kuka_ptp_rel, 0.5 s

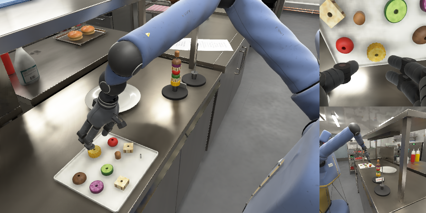R joints 126 -1 -102 104 -65 10 98, 658 278 959, 32 15 -94, -19 98 9, 51, tips 0 -37 176, 15 36 178, -15 36 178. Torso joints 480. Base. Camera 55 542 1552, 59 -55 -59, -68 -74 1

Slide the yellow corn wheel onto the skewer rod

PTP_REL {A1 -1.42, A2 -1.49, A3 -0.97, A4 -1.57, A5 0.59, A6 -1.24, A7 -0.36}
GRIP(50.7)
